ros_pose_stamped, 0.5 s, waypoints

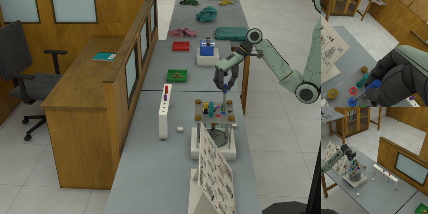R 449 -123 354, 6 6 -100, 99 16 7, 8, tips 20 42 148, 30 69 150, 8 70 150, -13 52 67. Base. Camera 876 1443 1151, -7 -87 -49, -100 9 -3
pose: {position: {x: 0.4488, y: -0.1226, z: 0.3537}, orientation: {x: 0.647, y: 0.761, z: 0.042, w: 0.001}}
gripper: {position: 0.0082}
thumb: {thumb_x: 0.0196, thumb_y: 0.0420, thumb_z: 0.1485}
index: {index_x: 0.0303, index_y: 0.0690, index_z: 0.1499}
middle: {middle_x: 0.0079, middle_y: 0.0695, middle_z: 0.1498}
ring: {ring_x: -0.0134, ring_y: 0.0521, ring_z: 0.0672}
base: {forward: 0.0000, left: 0.0000, turn_left: 0.000}

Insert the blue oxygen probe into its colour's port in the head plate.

pose: {position: {x: 0.4468, y: -0.1178, z: 0.3014}, orientation: {x: 0.647, y: 0.761, z: 0.042, w: 0.000}}
gripper: {position: 0.0000}
thumb: {thumb_x: 0.0199, thumb_y: 0.0530, thumb_z: 0.1453}
index: {index_x: 0.0297, index_y: 0.0638, index_z: 0.1474}
middle: {middle_x: 0.0075, middle_y: 0.0646, middle_z: 0.1473}
ring: {ring_x: -0.0134, ring_y: 0.0522, ring_z: 0.0672}
